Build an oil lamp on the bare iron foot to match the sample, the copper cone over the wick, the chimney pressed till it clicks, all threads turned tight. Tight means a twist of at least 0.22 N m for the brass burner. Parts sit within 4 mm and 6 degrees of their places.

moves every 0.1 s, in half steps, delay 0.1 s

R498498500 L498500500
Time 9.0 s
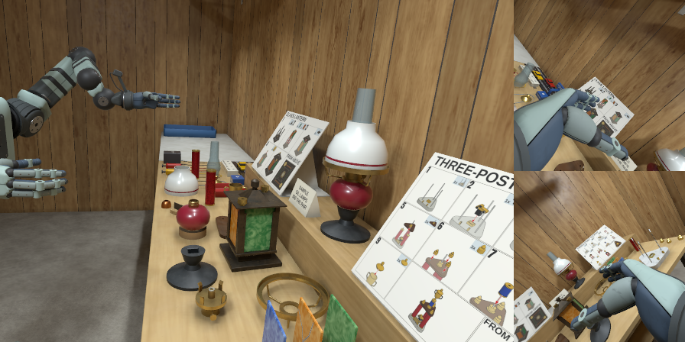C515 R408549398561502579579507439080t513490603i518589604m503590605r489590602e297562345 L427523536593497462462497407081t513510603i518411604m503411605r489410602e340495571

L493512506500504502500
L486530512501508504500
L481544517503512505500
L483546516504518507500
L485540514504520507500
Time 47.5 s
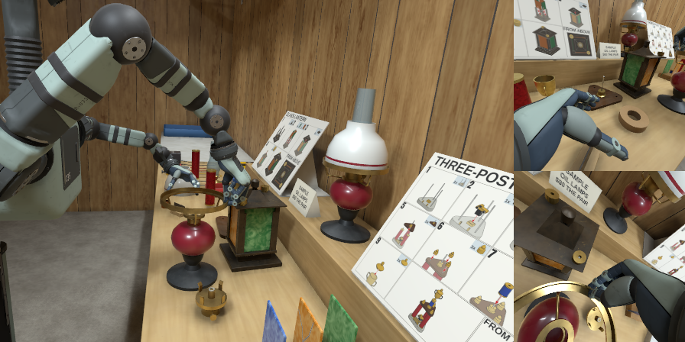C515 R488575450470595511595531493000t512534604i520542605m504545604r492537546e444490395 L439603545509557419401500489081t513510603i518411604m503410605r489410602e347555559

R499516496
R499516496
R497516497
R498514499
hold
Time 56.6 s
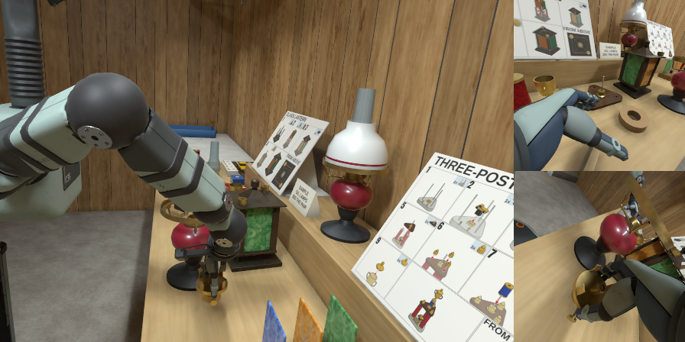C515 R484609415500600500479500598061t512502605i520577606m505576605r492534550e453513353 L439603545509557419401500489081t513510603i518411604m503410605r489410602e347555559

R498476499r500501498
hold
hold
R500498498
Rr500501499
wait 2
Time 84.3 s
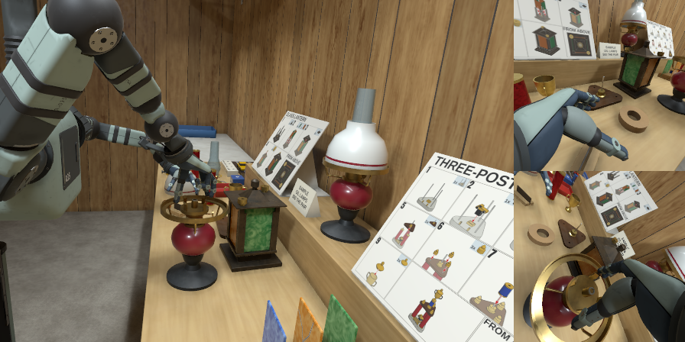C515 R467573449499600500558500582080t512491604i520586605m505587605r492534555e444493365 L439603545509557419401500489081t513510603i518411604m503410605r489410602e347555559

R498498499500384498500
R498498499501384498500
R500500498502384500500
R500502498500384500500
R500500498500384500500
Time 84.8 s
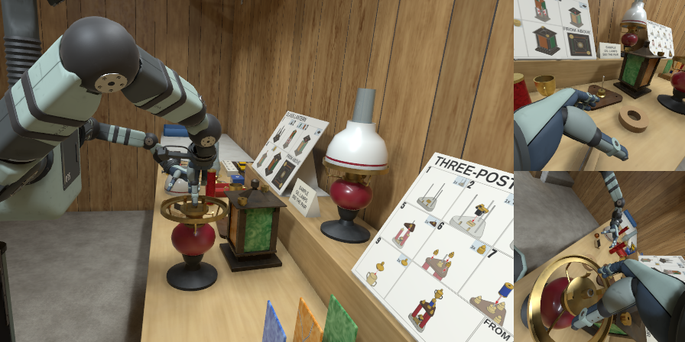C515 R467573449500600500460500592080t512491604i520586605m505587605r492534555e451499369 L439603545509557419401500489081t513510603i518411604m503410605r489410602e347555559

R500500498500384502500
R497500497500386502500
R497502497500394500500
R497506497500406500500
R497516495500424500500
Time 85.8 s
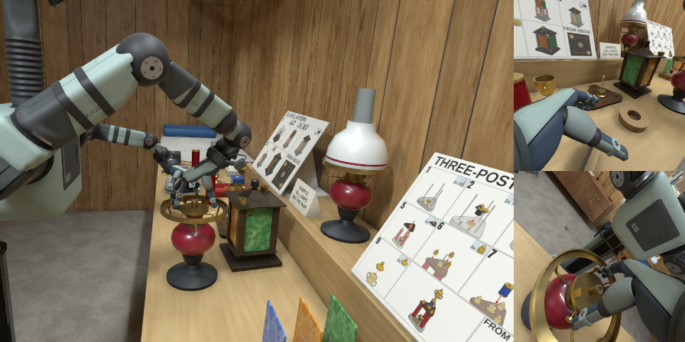C515 R467580449500600500402500480080t512491604i520586605m505587605r492534555e448498408 L439603545509557419401500489081t513510603i518411604m503410605r489410602e347555559

hold
hold
Rt500501501
R500500498t500505501i500497500m500496500
Ri500496500
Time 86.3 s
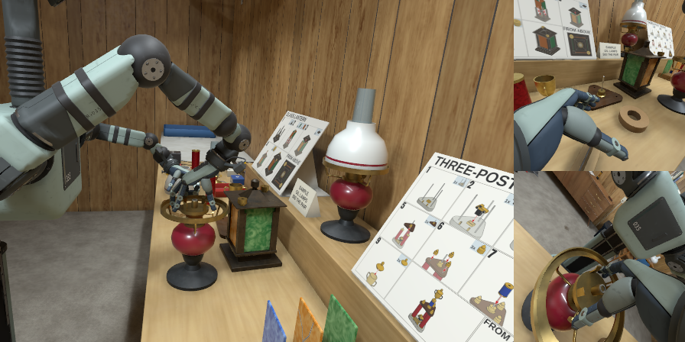C515 R467580449500600500402500481080t512492604i520585606m505587605r492534555e448498408 L439603545509557419401500489081t513510603i518411604m503410605r489410602e347555559

Ri500498500m500495500
R497500497i500501499m500495500
Ri500507498m500495500
Rt500498500m500495500
R500500498500504500500t500495499m500495500
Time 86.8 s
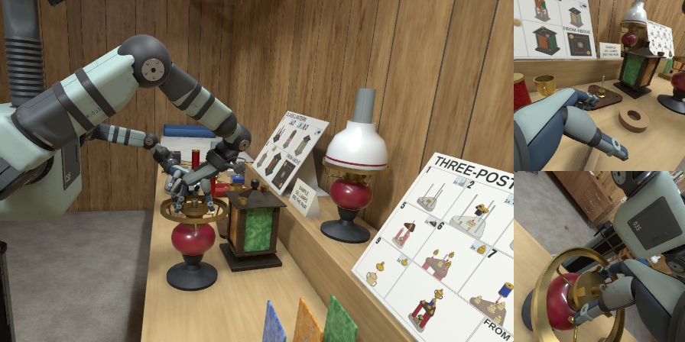C515 R467580449500600500402500481072t512496605i520584606m505579605r492534555e448498408 L439603545509557419401500489081t513510603i518411604m503410605r489410602e347555559

R498500499500534500500m500495500
R498500499500570498500t500507502i500499501m500497500
R500500498500594498500t501527503i499489503m500489499r500500498e534514393
R500500498500604500500t502544499i499480503m499482497
R500498498500608500500t502544495i499480502m499478495r500500497
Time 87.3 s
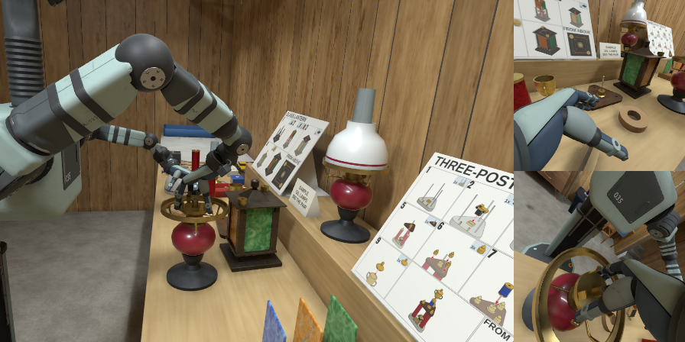C515 R467580449500600500409500541064t513501606i519578607m505577605r492534554e454501388 L439603545509557419401500489081t513510603i518411604m503410605r489410602e347555559

R496498501500610500500t501542494i499483501m499475494
R496498501500610500500t501540494r500500498
R498498500502610500500r500500498
R500498500502610500500r500500498e482500441
R500498498500610500500
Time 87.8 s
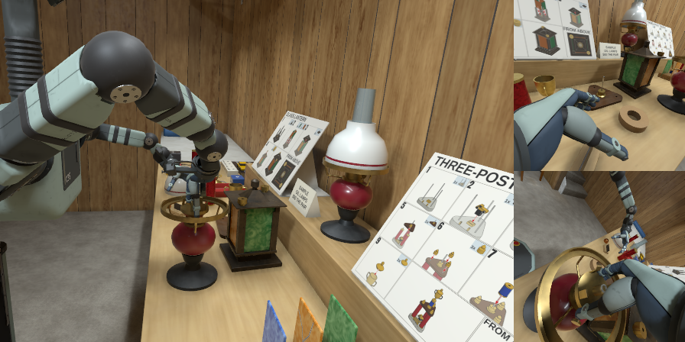C515 R467581449500600499485500599062t513502606i519577607m505577605r492534551e451502365 L439603545509557419401500489081t513510603i518411604m503410605r489410602e347555559

R500498498500610500500r500500498
R500498498500608498500
R500498498500606498500e476448570
R501498498500604500500t500540495m500475495r500501498
R501498496500602500500
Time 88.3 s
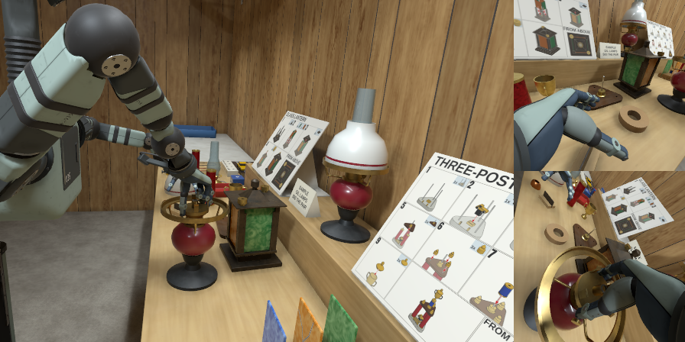C515 R467581449500600500572500569062t513502606i519577607m505577605r492534549e445491376 L439603545509557419401500489081t513510603i518411604m503410605r489410602e347555559

R501498496498600500500
R499500496498596500500
R501500496500590500500r500501499e465492609
R501498496500566500500
R499498496500532500500
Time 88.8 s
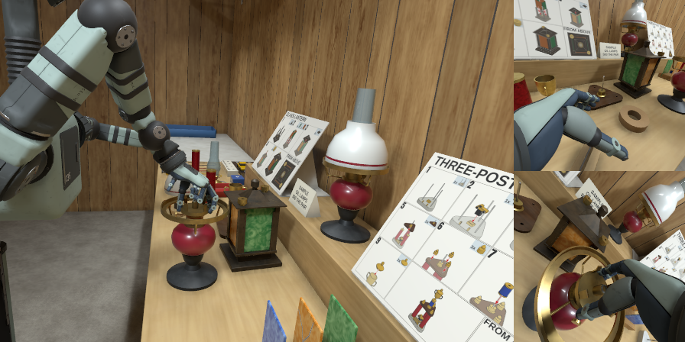C515 R467581449500600500600500498062t512502606i520577607m505577605r492535547e435485404 L439603545509557419401500489081t513510603i518411604m503410605r489410602e347555559

hold
hold
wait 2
Rt500529499i499489501m500482498
Rt500508501i500497501m500495500
Rt500499500i500501500m500501500
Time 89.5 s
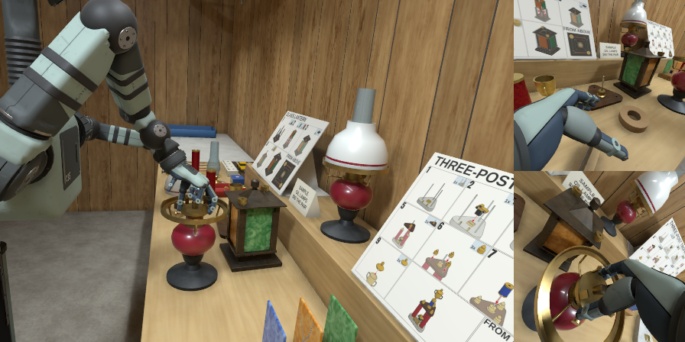C515 R467580449500600500600500494065t512500606i520579607m505578605r492536547e434485405 L439603545509557419401500489081t513510603i518411604m503410605r489410602e347555559

hold
R499498496m500501500
R499496496t500501500i499500500
R499490496t500499500i500501500m500502500
R498482499502498500500
R498474499502488500500t499500500
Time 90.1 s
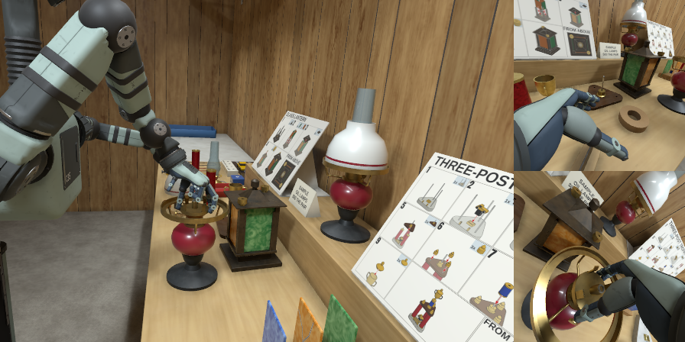C515 R467579449500600500600500494070t513498606i520580607m505580605r492536547e433484404 L439603545509557419401500489081t513510603i518411604m503410605r489410602e347555559

R498472499500474500500t499500500m500501500
R500474498500450500500t500497499i500504499m500504500r500499504
R498480499500424502500t500496499i500505499m500506500r500498505
R495488497500406502500t500495499i500505499r500498506
R497496497502396500500m500503500r500499505e551548368
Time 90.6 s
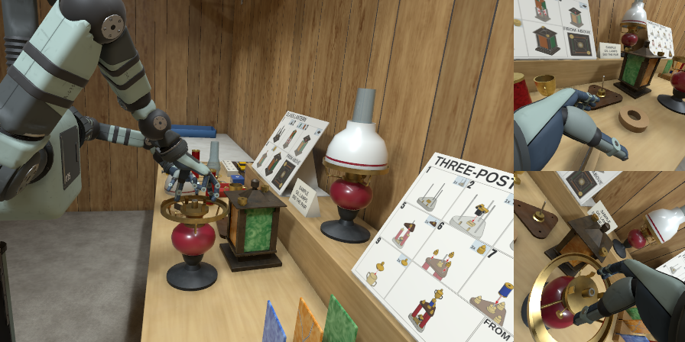C515 R467573449499600499589501545078t512494605i520584606m505586605r492534551e437484383 L439603545509557419401500489081t513510603i518411604m503410605r489410602e347555559

R498498499502394500500i500502499r500500504
R498498499502392500500t501499500
R496498499500390500500i500501500
R498498499500390500500i500501500
R498498499502392500500
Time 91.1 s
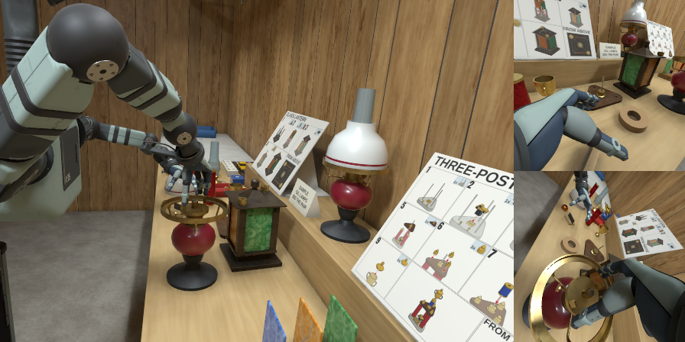C515 R467573449499600499513501599080t513492604i520587605m505587606r492534555e447498362 L439603545509557419401500489081t513510603i518411604m503410605r489410602e347555559

R499500496502392500500t500499500
R499500496502392500500
R499500496500390500500
R499500496500390500500
R499502496500394500500
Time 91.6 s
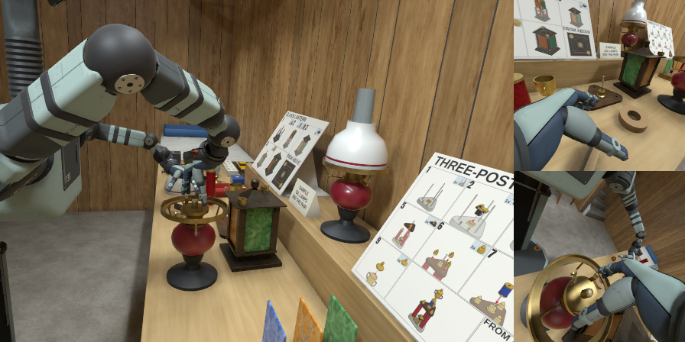C515 R467573449500600500425500566080t513491604i520587605m505587606r492534555e452499377 L439603545509557419401500489081t513510603i518411604m503410605r489410602e347555559

R497504497500400500500
R497508497500410500500
R499518496500428500500
R499526494500450500500
R499530494500472500500
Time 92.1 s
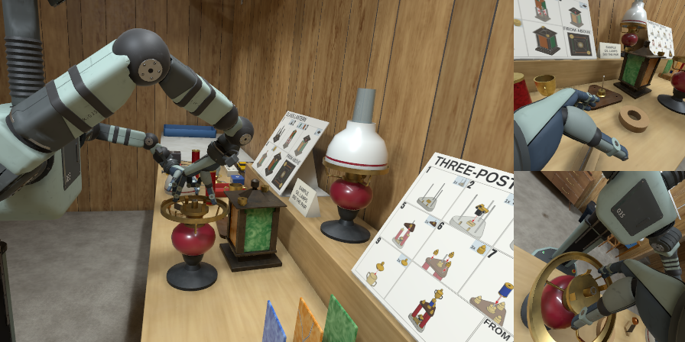C515 R467577449500600500400500500080t513491604i520587605m505587606r492534555e450497401 L439603545509557419401500489081t513510603i518411604m503410605r489410602e347555559

R499526496
hold
R497504497
hold
hold
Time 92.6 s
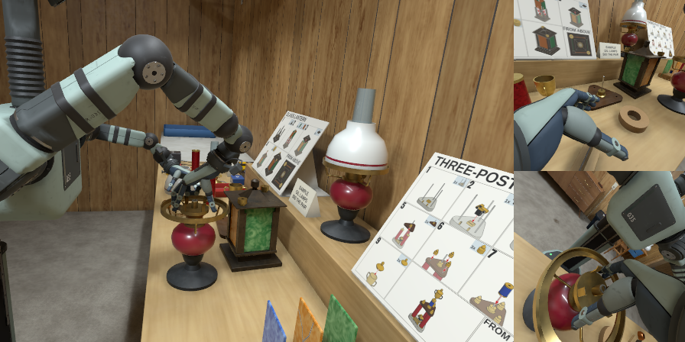C515 R467580448500600500400500495080t513491604i520587605m505587606r492534555e450499403 L439603545509557419401500489081t513510603i518411604m503410605r489410602e347555559

R498500499t500501500i500499500m500499499
Rt500505501i500496500m500496500
Ri500496500m500495500
R500500498i500495500m500494500
Ri500495500m500495500
Ri500495500m500495500
